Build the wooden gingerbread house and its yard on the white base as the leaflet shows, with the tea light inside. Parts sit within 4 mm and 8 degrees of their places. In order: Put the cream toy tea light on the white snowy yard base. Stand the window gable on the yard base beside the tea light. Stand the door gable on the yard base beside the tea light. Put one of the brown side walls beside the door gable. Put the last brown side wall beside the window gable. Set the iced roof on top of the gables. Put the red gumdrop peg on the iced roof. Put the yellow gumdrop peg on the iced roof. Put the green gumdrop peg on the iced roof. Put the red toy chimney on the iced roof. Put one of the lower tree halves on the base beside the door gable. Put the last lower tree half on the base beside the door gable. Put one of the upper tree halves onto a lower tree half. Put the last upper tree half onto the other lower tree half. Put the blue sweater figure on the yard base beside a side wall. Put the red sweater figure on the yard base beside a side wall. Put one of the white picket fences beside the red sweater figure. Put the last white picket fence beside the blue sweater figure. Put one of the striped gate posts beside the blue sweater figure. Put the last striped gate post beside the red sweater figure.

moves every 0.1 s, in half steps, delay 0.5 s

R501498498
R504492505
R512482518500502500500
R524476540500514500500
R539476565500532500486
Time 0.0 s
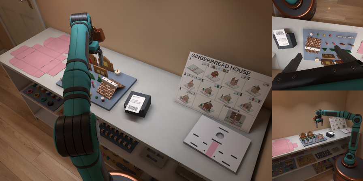C546 R432676468500600500403500525110

R548484583500552500500
R553492593500568500488
R556500596500578500500
R556510596501584498488
R556524593501584498500
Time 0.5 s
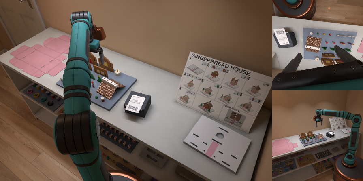C546 R433674470500600500404500526110

R552538591501584498488
R548554583500584500500
R544568575500586500500
R537580563500586500500
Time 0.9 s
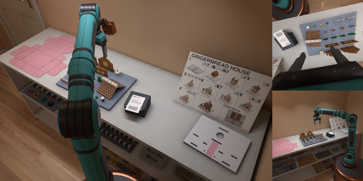C546 R441672485500600500417500556084

R530590552501586498500
R526606544501580498500
R521624536501570498500
R518636527500552500500
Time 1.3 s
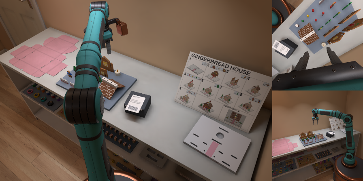C546 R450678500500600500452500588060

R514638519
R508618510
R504592505
R500560500
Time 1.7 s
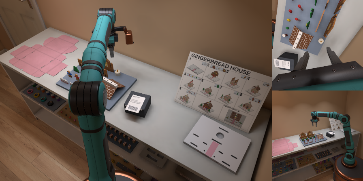C546 R456694510500600500503500600060

R501530498
hold
hold
hold
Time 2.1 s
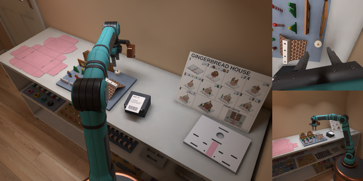C546 R458716514500600499521501598060

hold
R499498497
R501496496
hold
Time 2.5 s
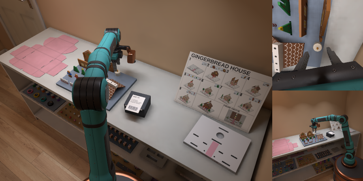C546 R458722514500600500521500598060

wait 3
R499510497
R499524497503498499500
R499542497
R500550500
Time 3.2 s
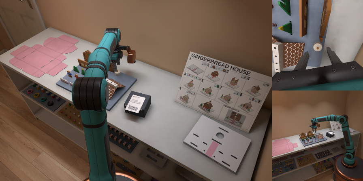C546 R458722514500600500521500598060

R501548498500498500500
R501538498
R501522498
hold
hold
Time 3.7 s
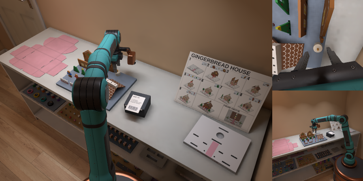C546 R458726514500600501520499598060

R501498498500500500460
R501498498500500500460
R501498498500500500460
R499498497500500500463
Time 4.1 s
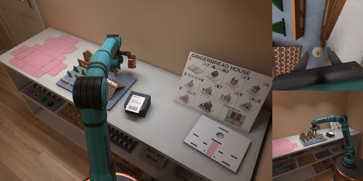C546 R458732514500600500519500598060

hold
hold
R501480498
R506460494
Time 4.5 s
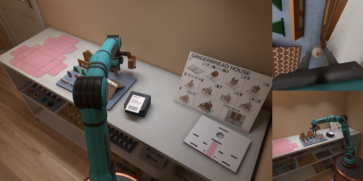C546 R458733514500600500519500598035

R519440482
R538430465500502500500
R566430441500504500500
R591438419500508500500
R609450402500510500500
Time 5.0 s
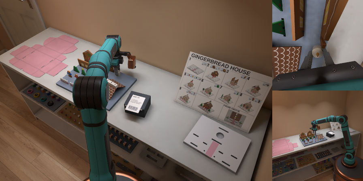C546 R458732514500600500519500598034

R619462392500512500500
R623474390500514500500
R624482388498514499500
R625488386498514499500
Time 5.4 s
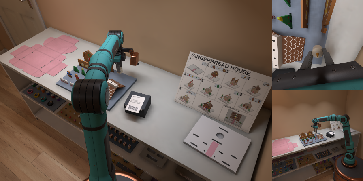C546 R466720506500600500521500598034

R625494386499514497500
R625496386499514497500
R626496387499514497500
R626498387498512499500
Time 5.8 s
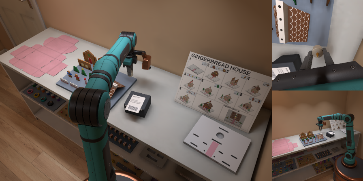C546 R483716491499600501527499596034

R625498386498512499500
R625500386498514499500
R625498386499514497500
R625500386499514497500
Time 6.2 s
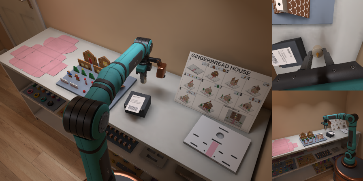C546 R502715474499600501534499594034

R625500386498514499500
R625500386498514499500
R625498386498514499500
R625500386498512499500
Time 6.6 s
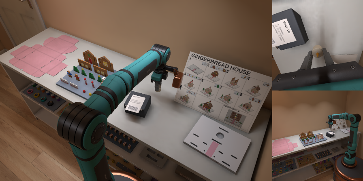C546 R522715456499600501541500591034

R625500386497512498500
R625504386497512498500
R625506386498514496500
R624510388499514497500
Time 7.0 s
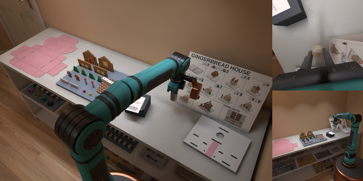C546 R545715436499600501549499587034

R624516388499514497500
R621524391498512499500
R615534397498512499500
R596546415
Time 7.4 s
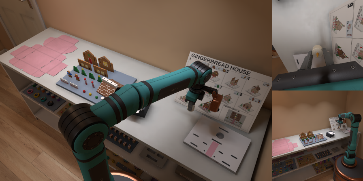C546 R565715418499600501555500584034

R571554434
R541556460
R521550480
R507532493
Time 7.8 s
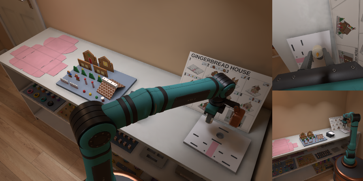C546 R582718402499600501560500580034

hold
hold
R497500498
hold
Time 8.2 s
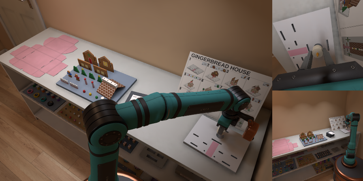C546 R593728392499600501562500578034

hold
R498500499
R500504500
R500508500
R500512500
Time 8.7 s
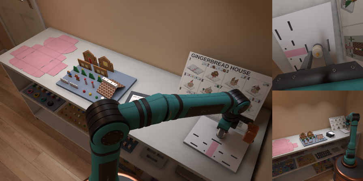C546 R594730392500600500562500578034

R498512499
R498512499
R498512499
R498496499
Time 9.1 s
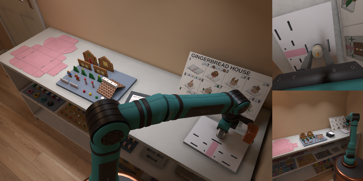C546 R594731392500600500562500578034

hold
hold
hold
hold
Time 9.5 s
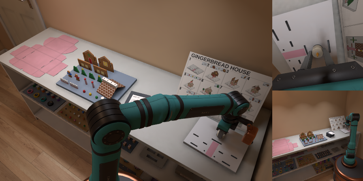C546 R594733392500600501562500578034

hold
R498494499
R498492499
hold
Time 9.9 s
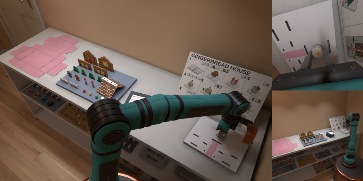C546 R594732392500600501562500578034

R497494501
hold
hold
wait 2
R496498499
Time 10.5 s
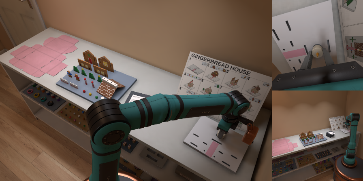C546 R594732392500600500562500578034

hold
hold
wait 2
R498496499
R498496499499500497500
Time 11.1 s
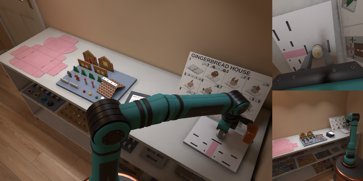C546 R594732392500600500562500578034

hold
hold
hold
hold
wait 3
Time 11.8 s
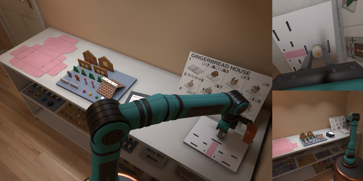C546 R594732392501600500562499578034

R498498499
R498500499
hold
R498502499
hold
R498502499
hold
R498502499
R498502499
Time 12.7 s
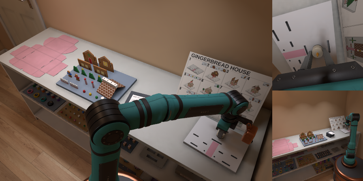C546 R594732392501600500562499578034

R497504498
R497506498
R497508498
R498510499
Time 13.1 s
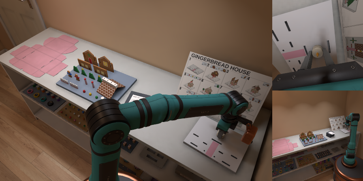C546 R594733392501600500562499578034

R498510499
R498510499
R498508499
hold
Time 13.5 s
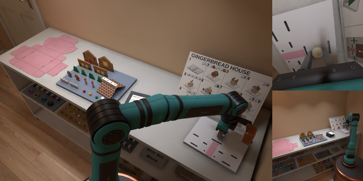C546 R594734392501600500562499578034

R498498499
hold
hold
hold
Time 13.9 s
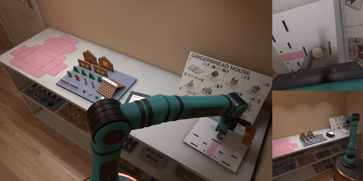C546 R594736392501600500562499578034

hold
hold
R498498499500500500512
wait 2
R498482499
R498462499
R494430501
R489402505
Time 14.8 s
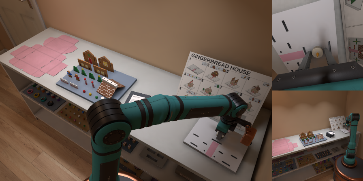C546 R594736392501600500562500578046

R475384519
R454380536500500500496
R429392558
R407406577500498500494
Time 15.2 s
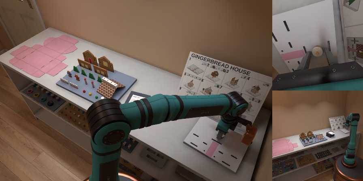C546 R594733392501600500562500578046

R389428589
R380444600502496501500
R375460604
R373472607501496503495
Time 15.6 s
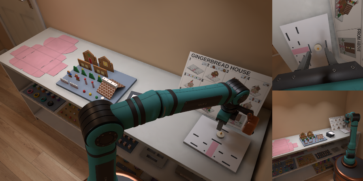C546 R588713397501600500562499578046

R371482606
R370488608
R370494608502498501500
R370496608502496501495
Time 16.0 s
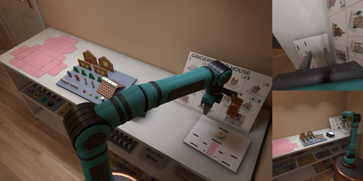C546 R570703413501600500561499579040

R370498608
R369500609
R369500609502498501500
R369500609502496501500
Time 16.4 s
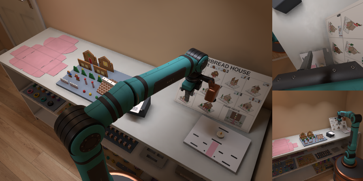C546 R550701430501600499560500580035

R371500609
R371500609501496503497
R371500609501498503497
R369500609501498503500
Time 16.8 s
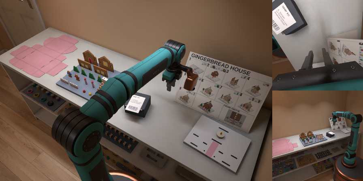C546 R530701448501600499559500581030

R369500609502496501500
R369498609
R371500609
R371500609502498504500
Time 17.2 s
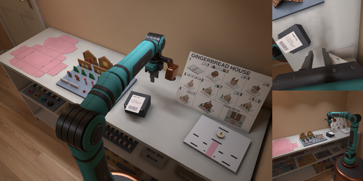C546 R510701465501600499557500582027

R371502609
R370502610501496503500
R370502610
R370502610502496501500
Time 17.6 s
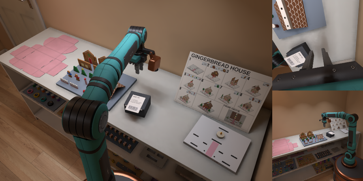C546 R489701483501600499556500583027

R371504609
R373506607502496501500
R383510599
R396512589
